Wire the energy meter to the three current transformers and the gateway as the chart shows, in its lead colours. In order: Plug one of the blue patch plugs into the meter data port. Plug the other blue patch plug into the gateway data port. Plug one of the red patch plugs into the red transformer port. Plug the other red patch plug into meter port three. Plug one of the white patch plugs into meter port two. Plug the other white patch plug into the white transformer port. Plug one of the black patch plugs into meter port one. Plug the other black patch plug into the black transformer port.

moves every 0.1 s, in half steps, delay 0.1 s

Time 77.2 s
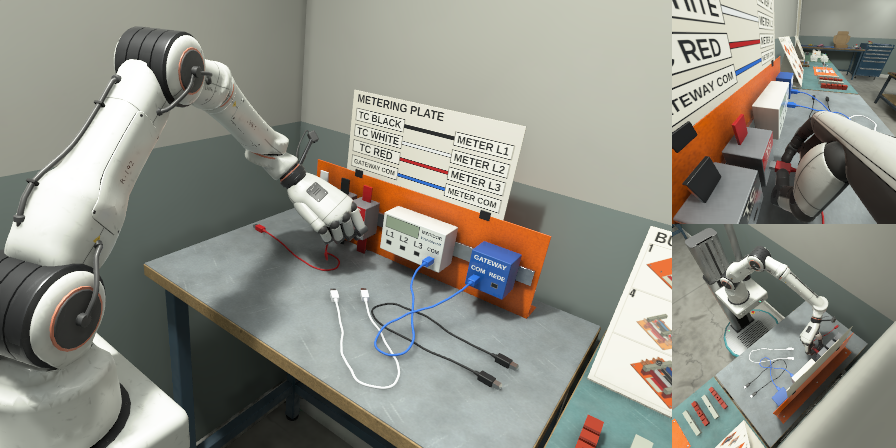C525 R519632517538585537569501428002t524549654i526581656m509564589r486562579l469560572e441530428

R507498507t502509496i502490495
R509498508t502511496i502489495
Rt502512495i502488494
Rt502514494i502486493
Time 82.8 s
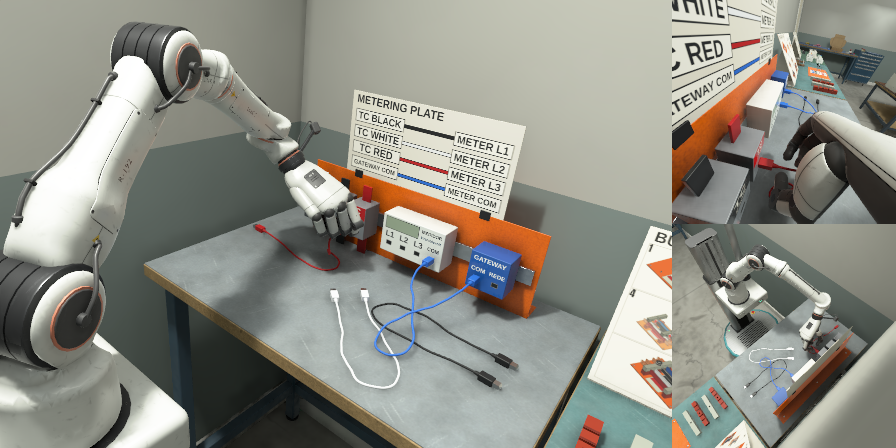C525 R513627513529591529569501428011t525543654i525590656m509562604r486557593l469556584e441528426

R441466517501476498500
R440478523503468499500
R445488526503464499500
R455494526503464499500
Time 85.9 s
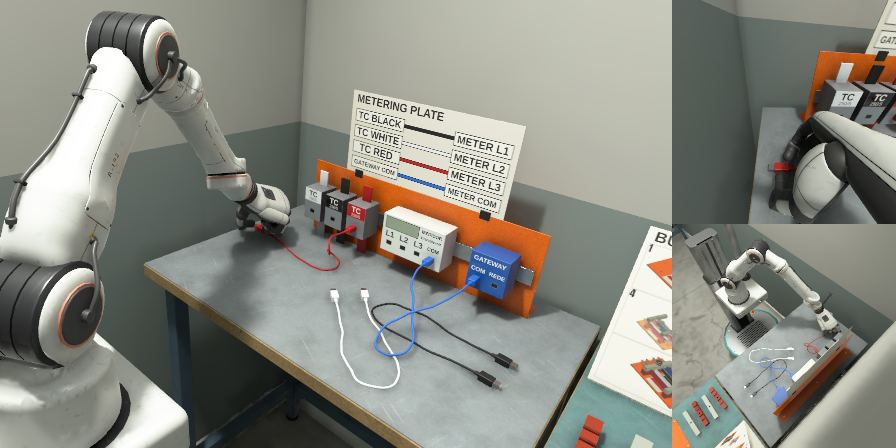C525 R460646550476587544587500548011t525543655i525590657m509562605r486557593l470555585e433525425

hold
R501498498
R506500499
R511502498
R511502498
R511502498
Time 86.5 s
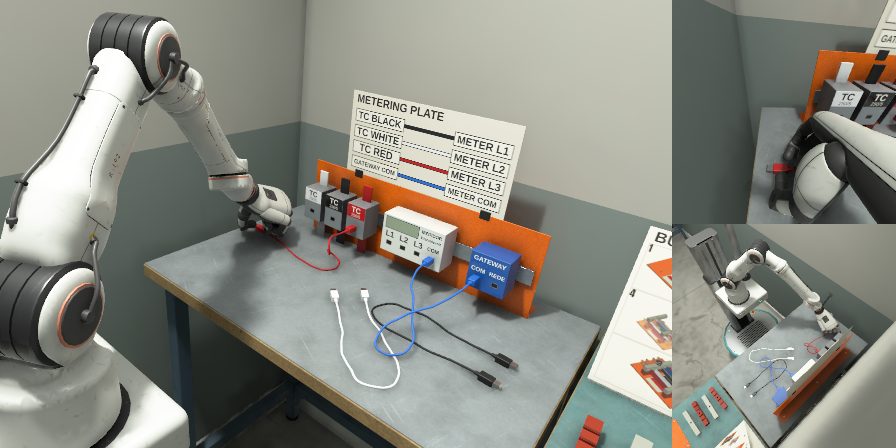C525 R461647550476587544587500549011t525543655i525590657m509562605r486557593l470555585e434526426

R508504498
R504506498
R499508497
R499510497
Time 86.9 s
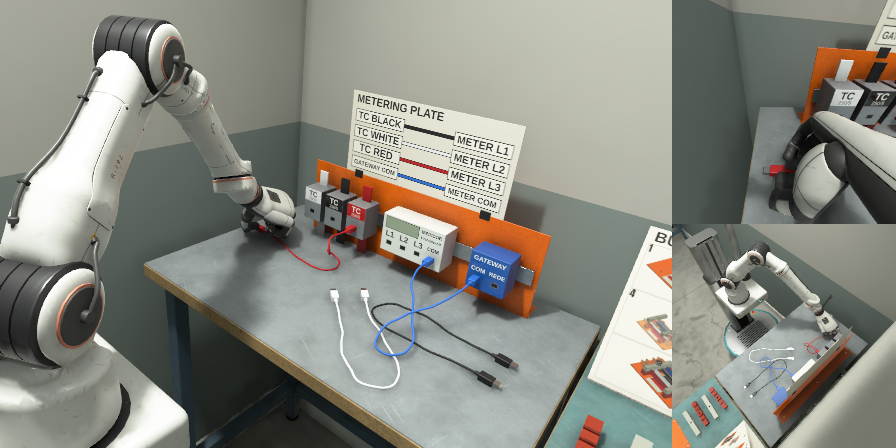C525 R463648550476587544587500549011t525543655i525590657m509562605r486557593l470555585e435526426

R499510497
R499506497
R499504497
R499504497
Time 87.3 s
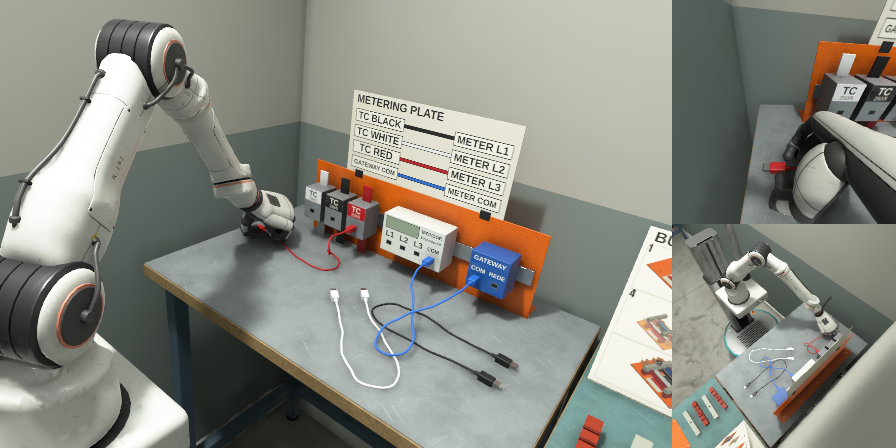C525 R463651550476587544587500549011t525543655i525590657m509562605r486557593l470555585e435528427

R499506497
R499498497
hold
hold
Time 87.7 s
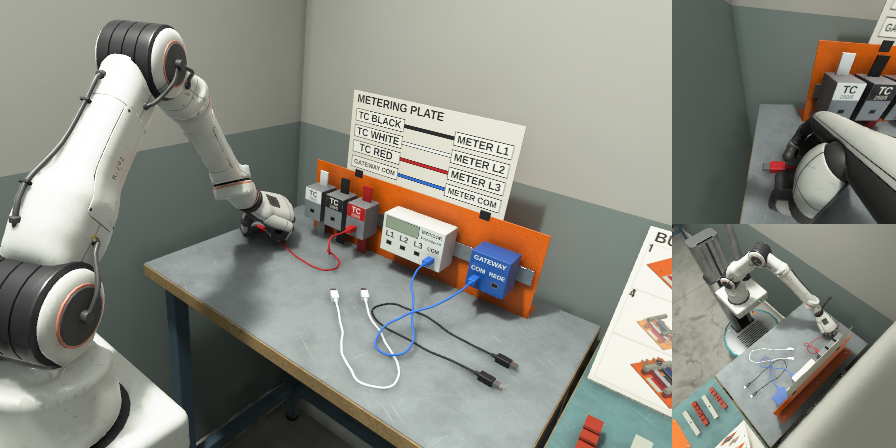C525 R463651550476587544587500548011t525543655i525590656m509562605r486557593l470555585e435528428

hold
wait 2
R499498497503502499500t500501500i500498500
R498496499505502496500t499505500i500495500
hold
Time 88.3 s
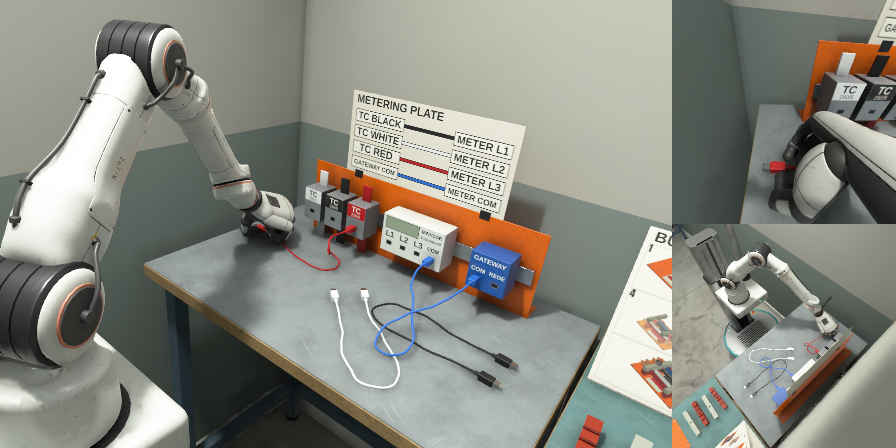C525 R463651550477586545588499548011t525544655i525589657m509562605r486557593l470555585e435528427

Rt500504500i501495500
Rt500503500i501495500
Ri500495500
Rt500499499i500499499
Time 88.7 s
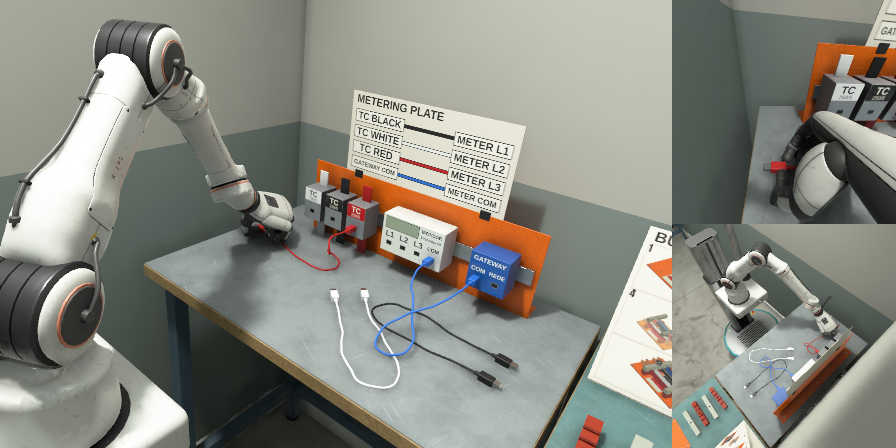C525 R463651550478586546588497548003t524548655i526584657m509562605r486557593l470555585e434528428

Rt500502498i500497498m500500498r500500498l500501498
Ri501496497m500500495r500500496l501500496
Ri500497498r500500496l501501496
Rt501504499i501496499m500500495r500500496l501501496
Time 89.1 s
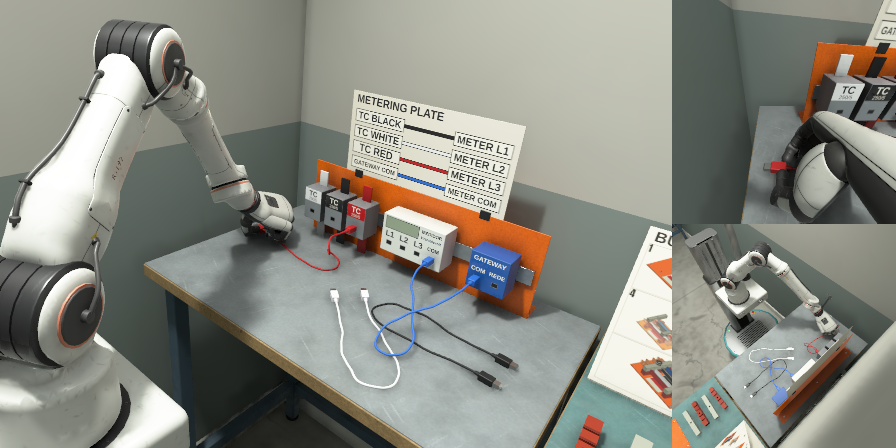C525 R463651550478586546588497548003t524548654i526582656m509562602r486557591l470556582e435528428

Rm500500496r500500496l501501496
Rm500500496r500500496
Rt500505499m500500496r500501496l500501497
Rt500505498m500500496r500501496l500501497
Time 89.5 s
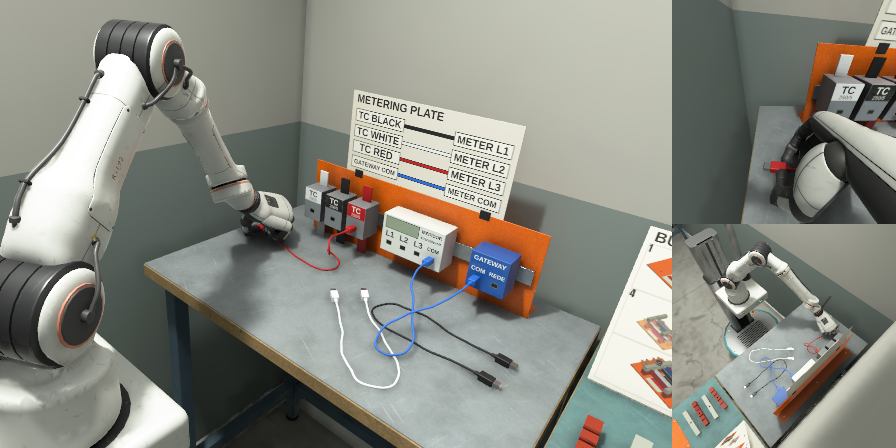C525 R463651550478586546588497548002t525548654i526582656m509562596r486557586l471557577e434528428

Ri500496498m500500496r499501496l500501497
Rm500501496r499501497l500501497
Rt500505498i501495498m500501497r499501498
R502490497m500502498r500502498l500501498
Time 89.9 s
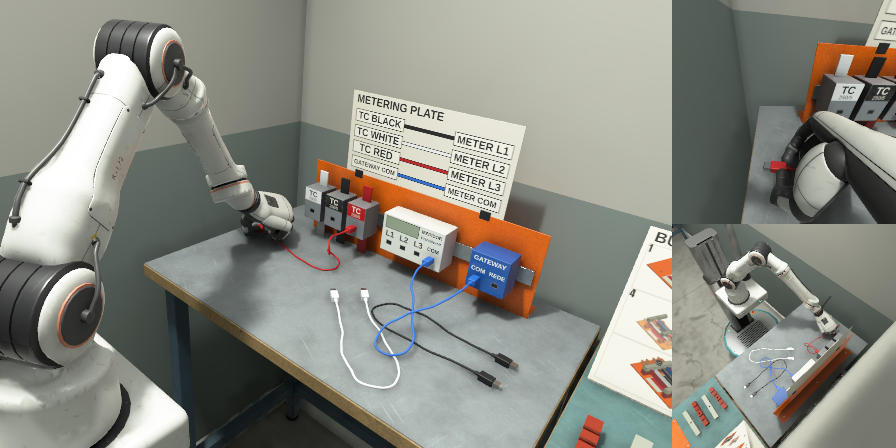C525 R463651550478586546588497548002t525549654i526582656m509562591r486558582l470558574e434528428

R503482495m500501498l500501499
R505474492r500502499
R510468485500502500500r499502499
R521458471500506500500
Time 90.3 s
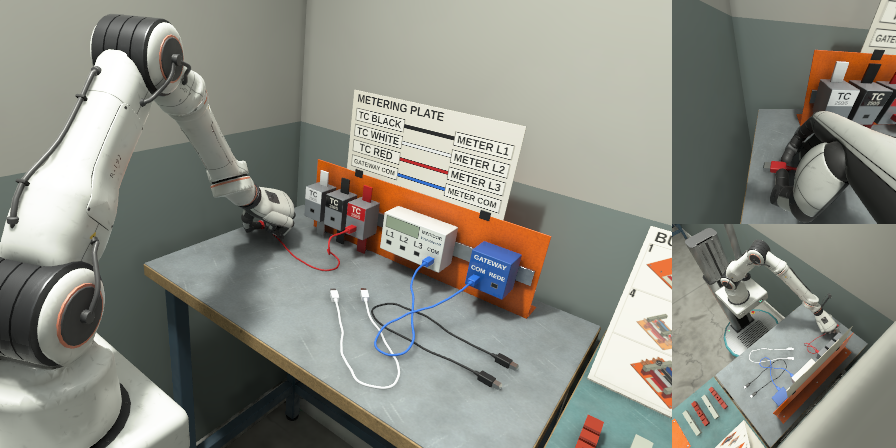C525 R464647549478586546588497547003t525549655i526582657m509564589r486560580l469559572e434526426

R533452457500510500500
R547452442500518500500t500506498i500494498
R557458430500524500500t501507497i501493497
R562464423499530502500t500509496i501492496
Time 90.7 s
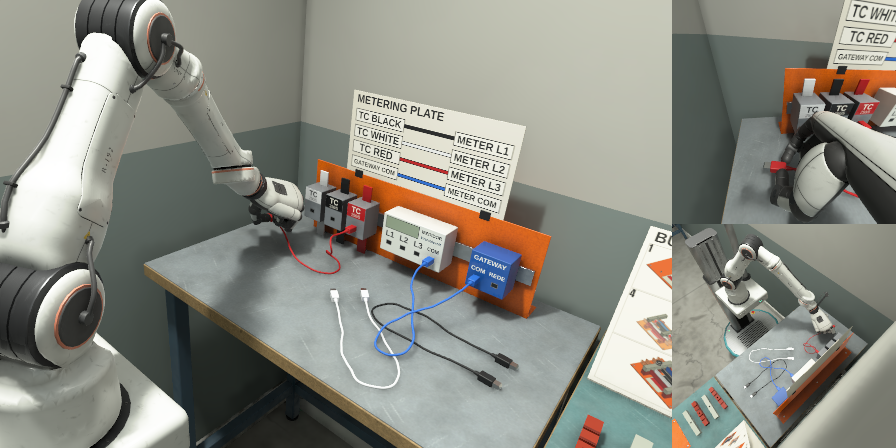C525 R472637540483586549593497537003t525549655i526582657m509564589r485561580l469560572e434519417

R563472424497534501500t501510496i502491496
R561478428497536501500t501511495i502490495
R556482432497536501500t501512495i502489495
R557486434497536501500
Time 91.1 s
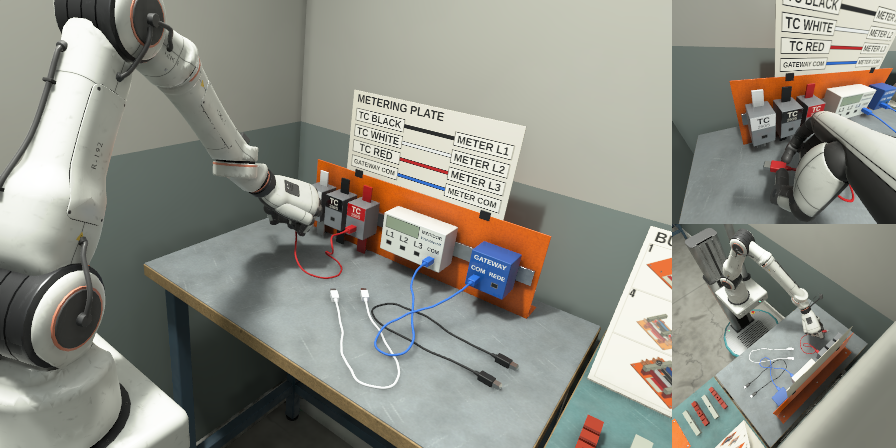C525 R486631524495586551599498513002t525549654i526581656m509564589r485561580l469560572e434513408

R555488438498538499500t500512495
R553490441498538499500
R550490444498536499500
R553490444497538501500
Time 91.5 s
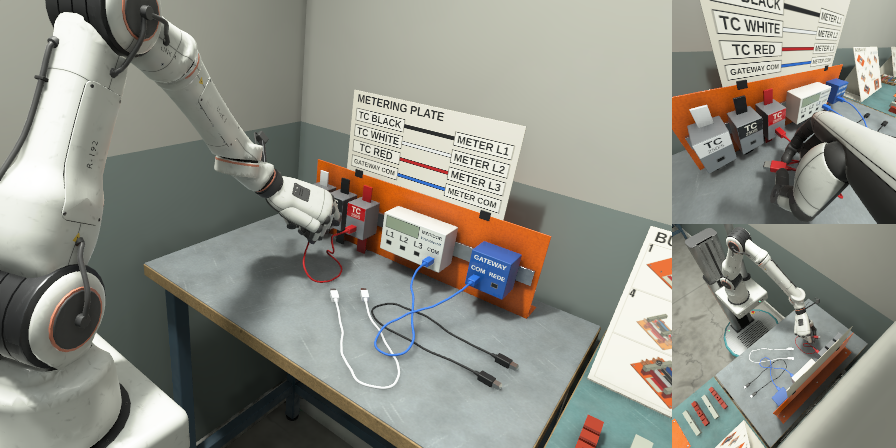C525 R499628511509586550599498486002t525549655i526581657m509564589r485561580l469560572e434511404

R555492445499538502500
R555494445500538500500
R555496445498536499500i502488494
R559496445498538499500
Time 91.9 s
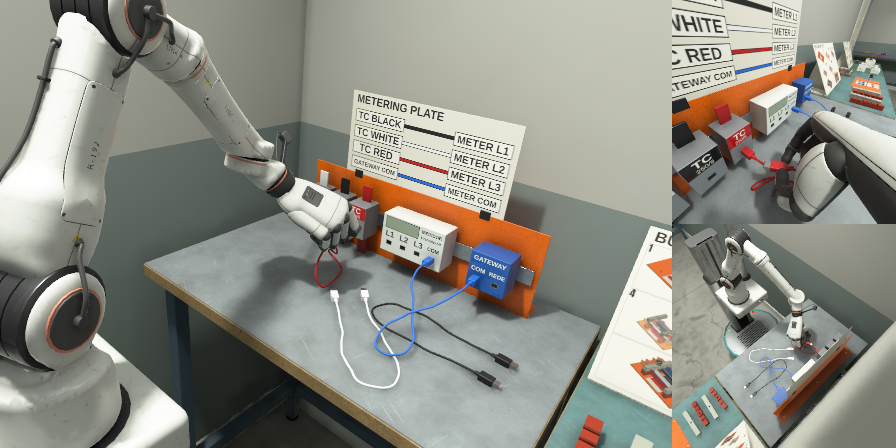C525 R511627499521586546591500460002t525549655i526581657m509564589r485561580l469560572e436510403

R565498444500538500500
R569500442499538502500
R576502442498536499500t501511495i502489495
R583508449498532499500t501512495i502488494
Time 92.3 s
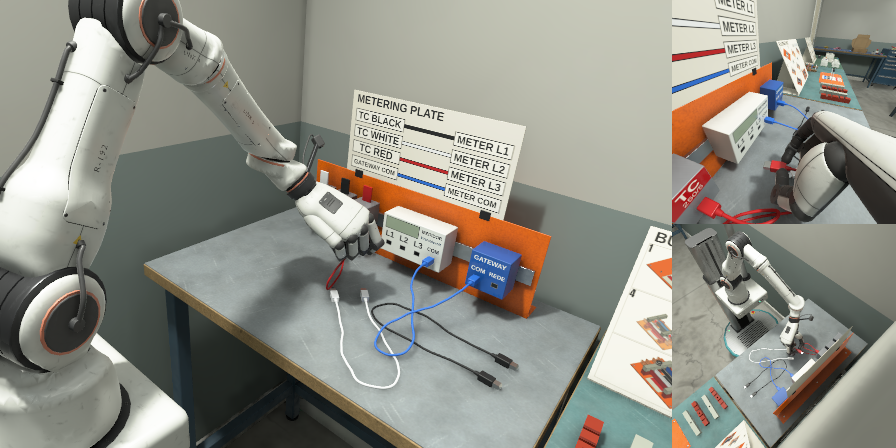C525 R526627487532587539577501436002t525549655i526581657m509564589r485561580l469560572e440512405

R586512456500530500500
R577514474500522500500
R565516492499514497500
R544516505499508497500
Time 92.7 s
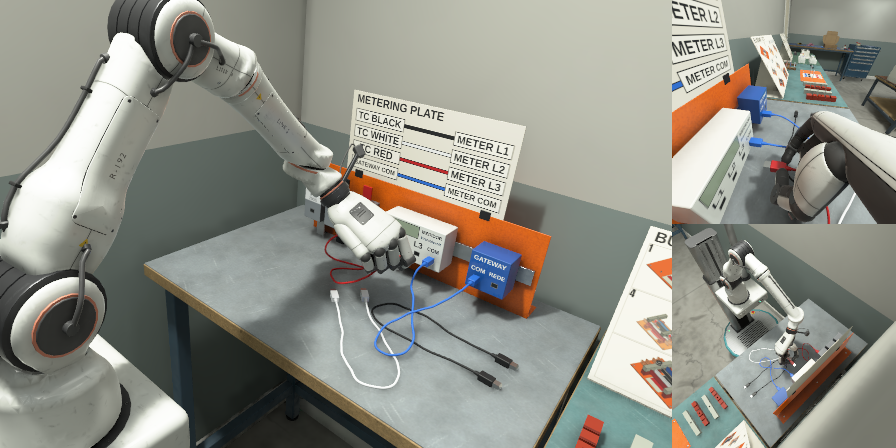C525 R544630479538587532563501423002t525549655i526581657m509564589r485561580l469560572e448517409

R524510511
R509504508t501511495i502489495
R503500502t500507497i501493497r500501499
Rt500506498i501494498
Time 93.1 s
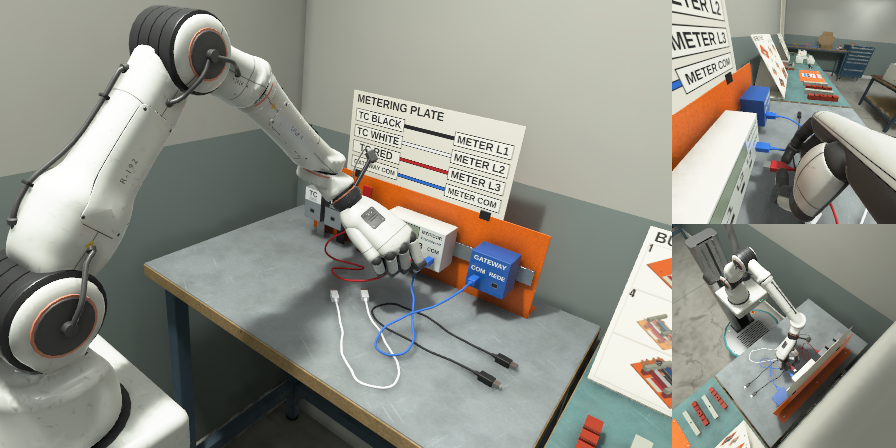C525 R549633481539587531561500421002t525549655i526581657m509564589r485561580l469560572e453522413

Ri501494497
hold
R498498499
hold
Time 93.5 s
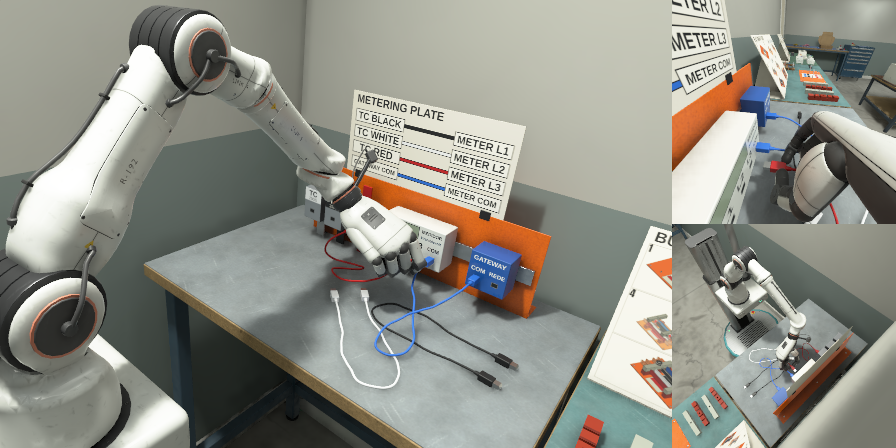C525 R549632481539587531561500421002t525549655i526581657m509564589r486561579l469560572e453522413

R496498499
hold
hold
hold
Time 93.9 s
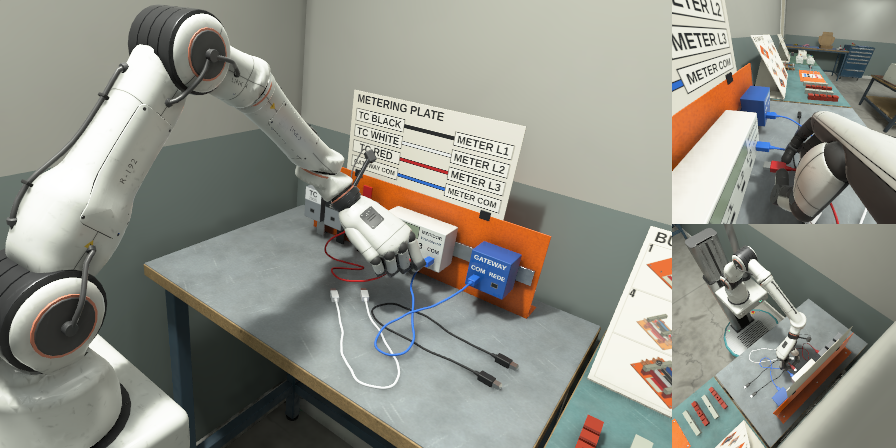C525 R548632481539587531562500421002t525549655i526581657m509564589r486561579l469560572e452522413

R511496509503496499500
R520492518503490499500
R518494516
R511496512t500508497i501492497
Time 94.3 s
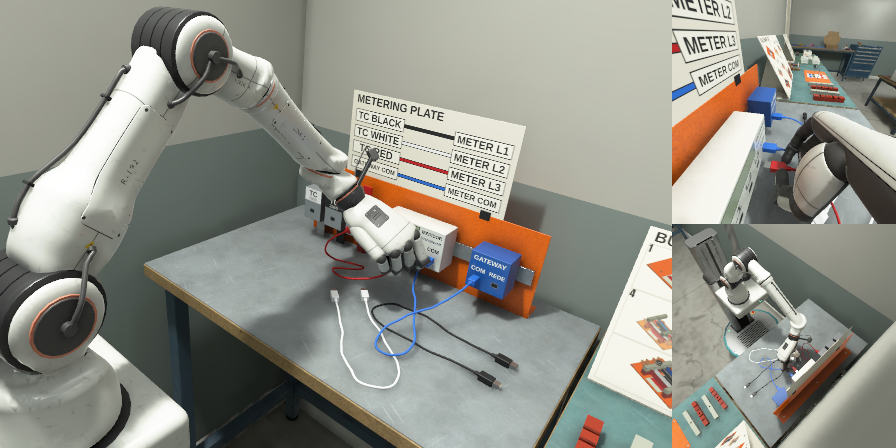C525 R551632484538586533565501424002t525549655i526581657m509564589r486561579l469560572e453522413

R506498509t500507497i501493497
R506500506t500508496i501492496
R503500502t501509496i502491495
R503502499t501511496i502489495
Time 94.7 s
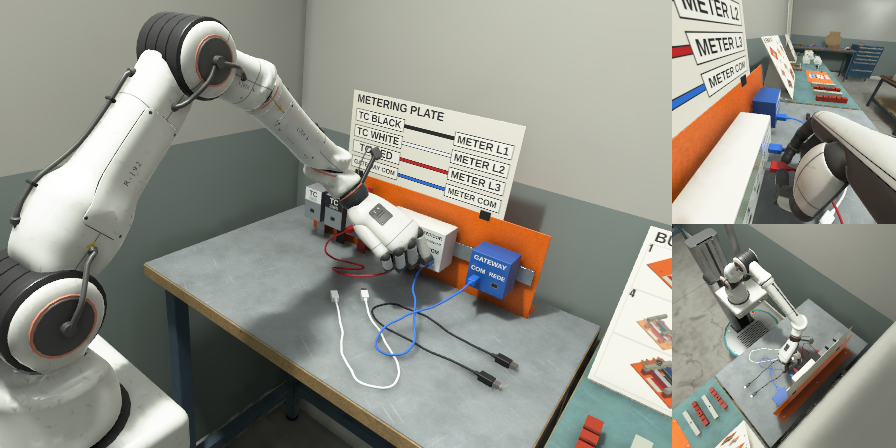C525 R553632486538586533565500424002t525549655i526581657m509564589r486561579l469560572e454523414

Rt501512495i502488495
Rt501513494i502487494
hold
hold
R504500501
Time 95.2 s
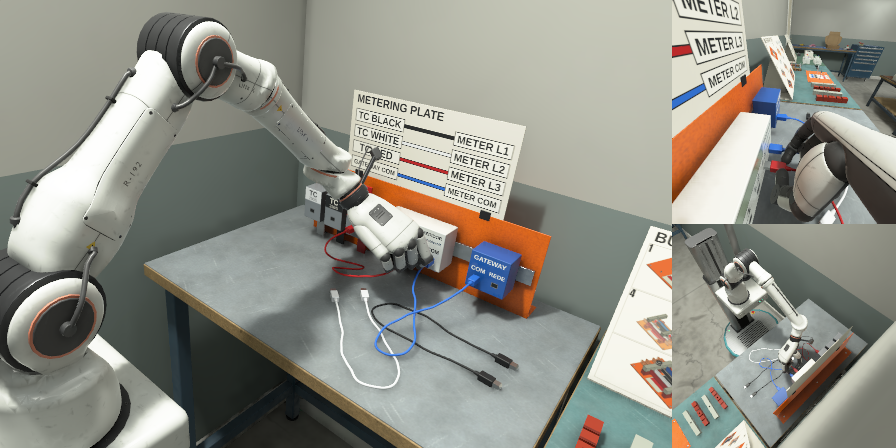C525 R553632486539586533565500424002t525549655i526581657m509564589r486561579l469560572e455524415

R505500503
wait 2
R505500503
R507498504
R509498508
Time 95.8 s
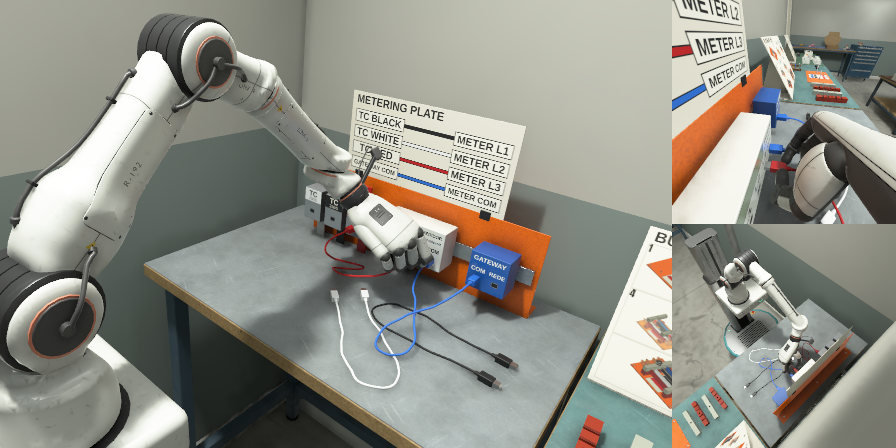C525 R553632486539586533564500423002t525549655i526581657m509564589r486561579l469560572e455524415

R511500509
R511502509
R507504504502498501500
hold
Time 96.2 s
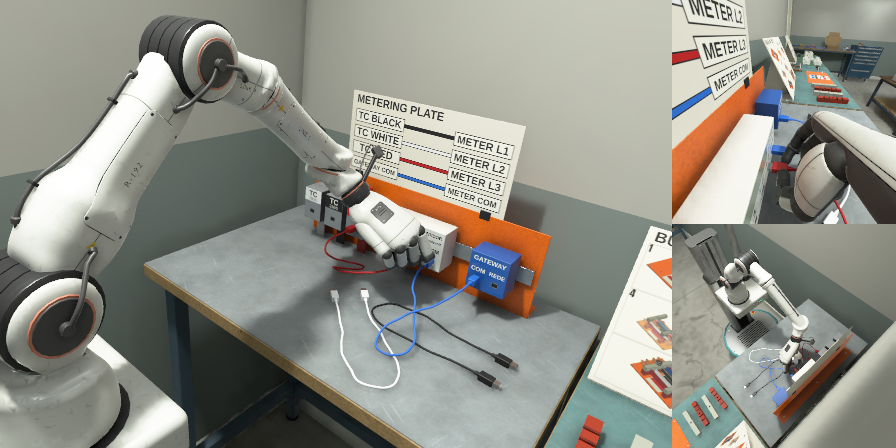C525 R554631487539586533564500423002t522549654i526581657m509564589r486561579l469560572e455525416

hold
R501502498499498502500i502488494
R497500493497498501500t503509496i502492495m500499504r500499502l501499502
R495500492494498498500t502503499i500500498m500499508r500498505l501498504
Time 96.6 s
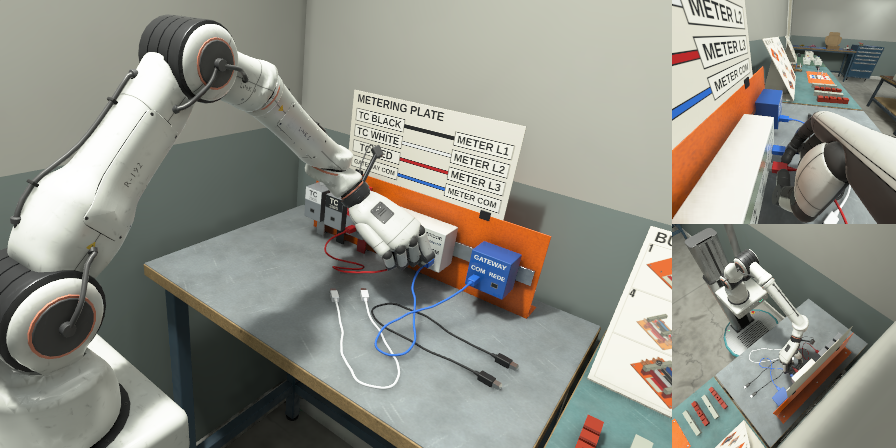C525 R554631487539586533565500424002t523549654i526581657m509564589r486561579l469560572e455524415

R494500494489500495500t501498500i499505500m500499515r500495510l501497510
R490502489483500494500i499506500m500499512r500497511l501498506
R485504483479500491500t500497500l500499503
R484504485478500490500m500500503r500501504l500500502
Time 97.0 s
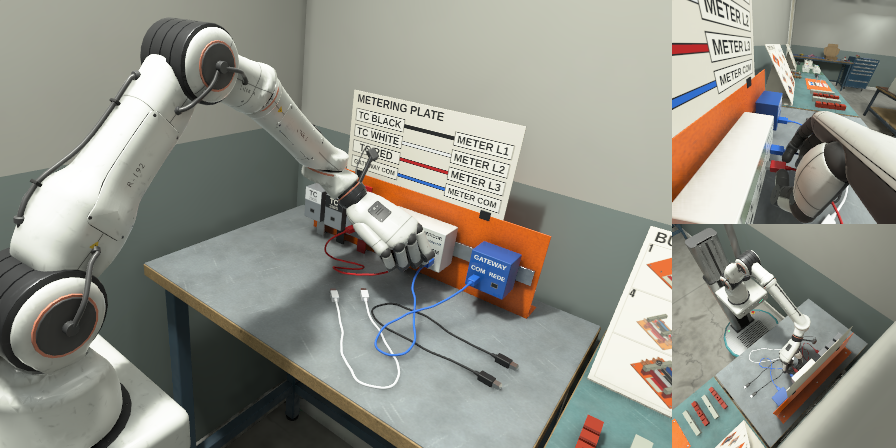C525 R553631486541587526565491425005t524548655i525586657m509562602r486557589l469556581e454525417

R488504490479500491500t500499500r500500502
R494504494486500496500i500499500l501500502
Rt500501500l501500502
hold
